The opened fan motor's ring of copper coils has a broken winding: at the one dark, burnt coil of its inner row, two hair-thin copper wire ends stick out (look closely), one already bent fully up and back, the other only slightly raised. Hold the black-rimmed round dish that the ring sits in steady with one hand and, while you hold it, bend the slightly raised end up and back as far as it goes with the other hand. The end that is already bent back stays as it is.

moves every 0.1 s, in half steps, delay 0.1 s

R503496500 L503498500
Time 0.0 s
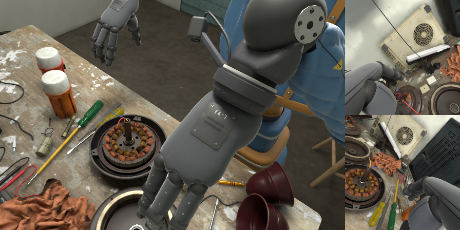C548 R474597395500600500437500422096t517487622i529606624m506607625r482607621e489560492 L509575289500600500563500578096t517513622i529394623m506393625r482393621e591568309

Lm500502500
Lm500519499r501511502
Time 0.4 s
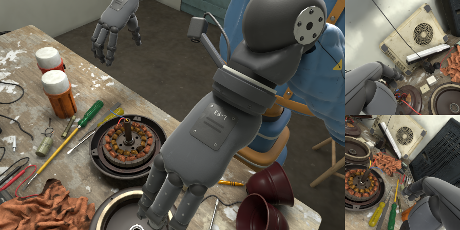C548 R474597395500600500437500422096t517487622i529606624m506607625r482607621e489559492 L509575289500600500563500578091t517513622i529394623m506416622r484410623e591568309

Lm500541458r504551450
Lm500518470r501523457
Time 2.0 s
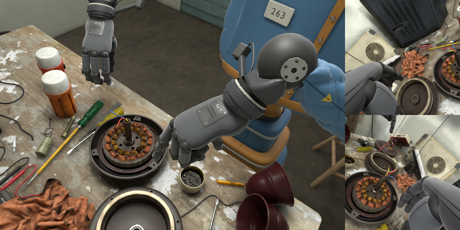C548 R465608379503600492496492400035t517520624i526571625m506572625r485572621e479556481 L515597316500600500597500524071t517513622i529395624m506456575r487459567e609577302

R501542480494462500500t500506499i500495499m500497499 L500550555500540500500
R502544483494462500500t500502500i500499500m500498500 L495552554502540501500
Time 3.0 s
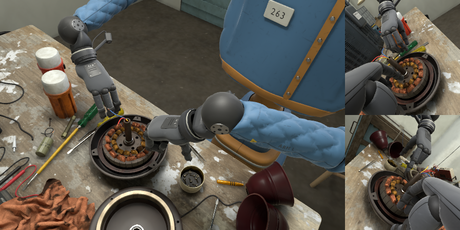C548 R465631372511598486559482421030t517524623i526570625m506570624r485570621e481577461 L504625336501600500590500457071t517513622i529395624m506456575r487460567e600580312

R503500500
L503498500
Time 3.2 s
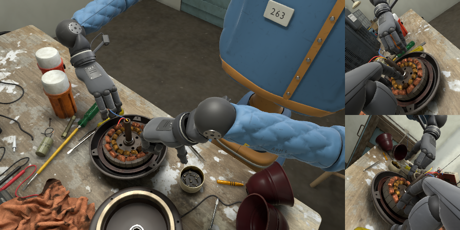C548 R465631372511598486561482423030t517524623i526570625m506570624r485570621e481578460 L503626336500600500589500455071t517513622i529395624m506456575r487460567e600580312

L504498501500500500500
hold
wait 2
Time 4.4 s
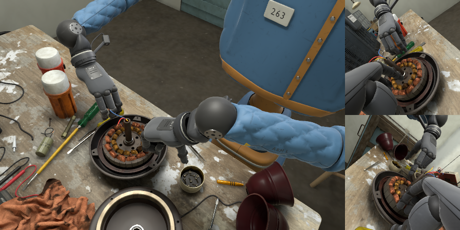C548 R466633373511598486561483422025t517525623i525567625m506568624r486567621e482579460 L504626336500600500589500455071t517513622i529395624m506456575r487460567e600581312

R507528498t500503500i499494499m500495500r501494500 L508504512
R507520495t500503500i500495500m500495500r501494500 L508508512
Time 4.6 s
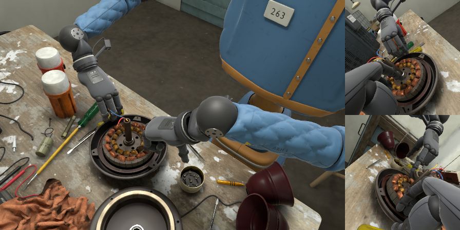C548 R466637373511598486561483422020t517528623i525563624m506565624r486563621e483580459 L504626337500600500589500455071t517513622i529395624m506456575r487460567e601581312

R507512495t500503500m500495500r501494500 L506510511
R505506497t500504500i500502500m500495500r501494500 L505510507
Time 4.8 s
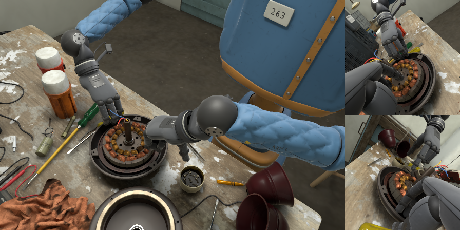C548 R467639372511598486561482422016t517529623i525561625m506562624r486559621e483581458 L505628339500600500589500455071t517513622i529395624m506456575r487460567e601582313

Rt500504500m500495500r500500499 L503510505
R503502500t500504500m500495500 L503510505
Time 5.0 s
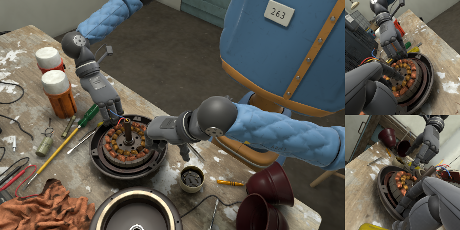C548 R467640372511598486561482423012t517532623i525561625m506559624r487557622e483581458 L505629339500600500589500455071t517513622i529395624m506456575r487460567e601583313

Rt500504500m500499500r500501499 L502510504
Rt500504500m500501500 L502506501
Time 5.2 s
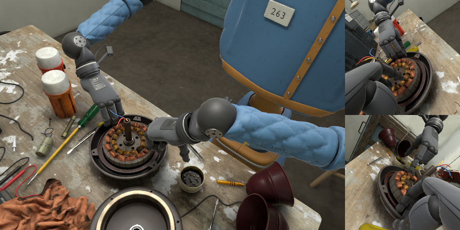C548 R467640372511598486561482423010t517534623i525563624m506558625r486558621e483581458 L505631340500600500589500455071t517513622i529395624m506456575r487460567e601583314

Rt500504500r500501500 L502502501
Rt499500500m500499500
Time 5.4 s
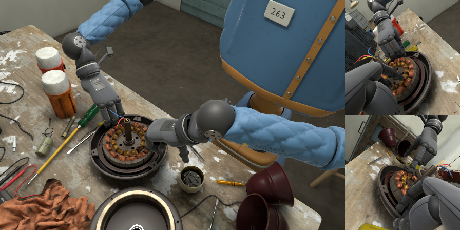C548 R467640372511598486561483423008t517536624i525563624m506559625r486559621e483581458 L505631340500600500589500455071t517513622i529395624m506456575r487460567e601583314

Rt500505498i500497499m500496499r500499500 L503498500
Rt501510496i500494498m500495498
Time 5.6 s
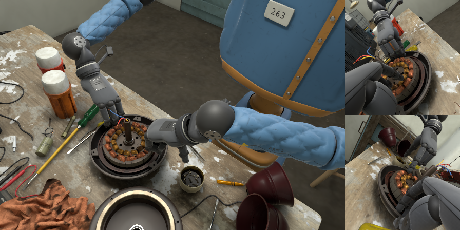C548 R467640372511598486561483422007t517537623i525562624m506559625r486559621e483581458 L505632340500600500589500455071t517513622i529395624m506456575r487459567e601583314

Rt502514495i499492498m500494497
Rr500498499
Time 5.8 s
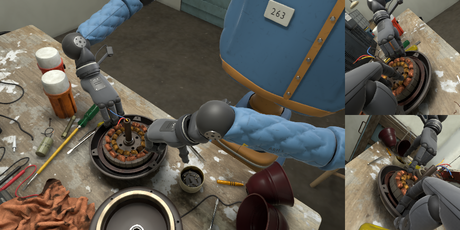C548 R467640372511598486561483423004t517538623i525560624m506558625r486559621e483581458 L505632340500600500589500455071t517513622i529395624m506456575r487460567e601583314

Ri500495499 L498500499
Rm500494498 L497504497
L495502496
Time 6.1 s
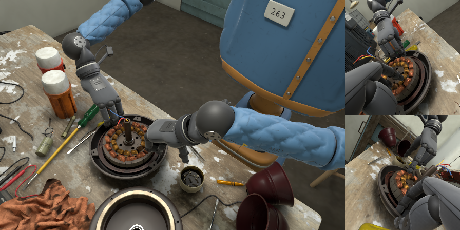C548 R467640372511598486561482423004t517538623i525560624m506558624r486558620e483581458 L504632339500600500589500455071t517513622i529395624m506456575r487460567e601583315

L497498495
L497492495
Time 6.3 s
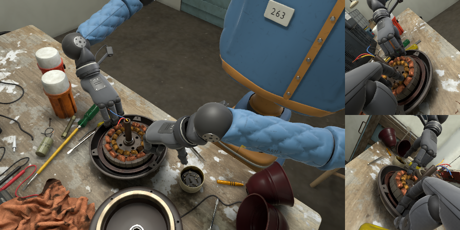C548 R467640372511598486561482423004t517538623i525560624m506558625r486558620e483581458 L504633339500600500589500455071t517513622i529395624m506456575r487460567e600583315

L498490493
L498488493
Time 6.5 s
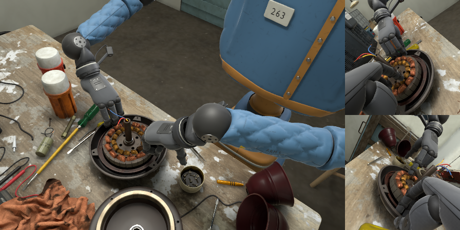C548 R467640372511598486561482423004t517538623i525560624m506558625r486558620e483581458 L503632338500600500589500455071t517513622i529395624m506456575r487460567e600582314

L498488493
L495490493
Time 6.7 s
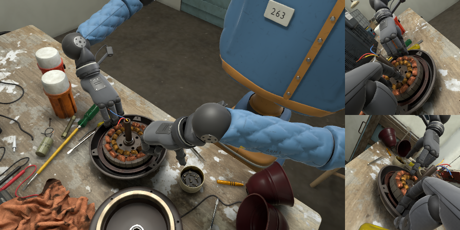C548 R467640372511598486561482423004t517538623i525560624m506558625r486558620e483581458 L503631337500600500589500455071t517513622i529395624m506456575r487460567e599582314

L495492493
L497492492
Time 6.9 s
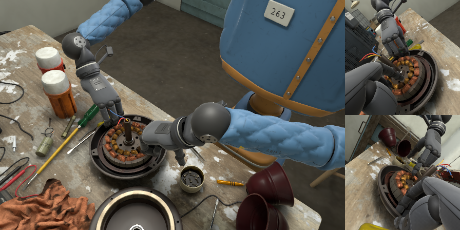C548 R467640372511598486561482423004t517538623i525560624m506558625r486558620e483581458 L502630337500600500589500455071t517513622i529395624m506456575r487460567e598581314

L495494490
L495498490
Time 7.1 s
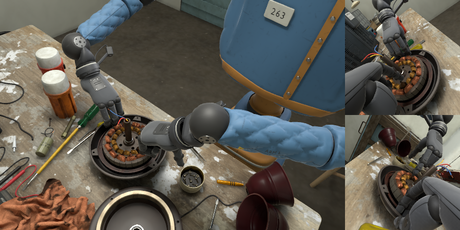C548 R467640372511598486561482423004t517538623i525560624m506558625r486558620e483581458 L501630336500600500589500455071t517513622i529395624m506456575r487460567e598580314

L495500490
L497502492
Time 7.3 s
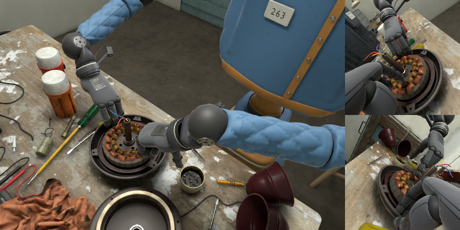C548 R467640372511598486561482423004t517538623i525560624m506558625r486558620e483581458 L500630334500600500589500455071t517513622i529395624m506456575r487460567e597580314

L498502496
L500500497
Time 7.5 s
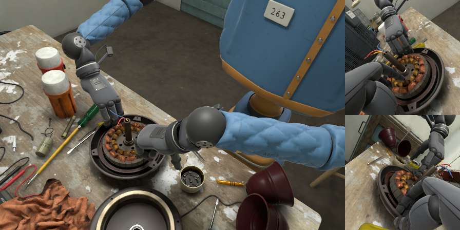C548 R467640372511598486561482423004t517538623i525560624m506558625r486558620e483581458 L500631334500600500589500455071t517513622i529395624m506456575r487460567e596580315

L501496498
L506486502
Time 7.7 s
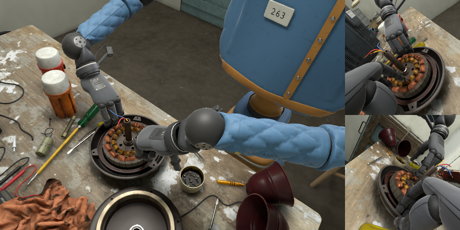C548 R467640372511598486561482423004t517538623i525560624m506558625r486558620e483581458 L499631333500600500589500455071t517513622i529395623m506456575r487460567e596580315

L509478505
L507482504
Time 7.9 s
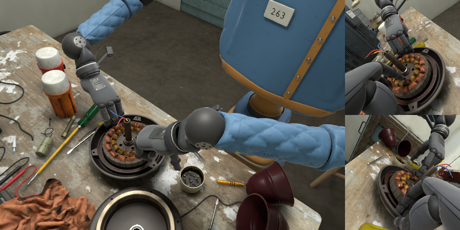C548 R467640372511598486561482423004t517538623i525560624m506558625r486558620e483581458 L500629334500600500589500455071t517513622i529395623m506456575r487460567e597580314

hold
hold
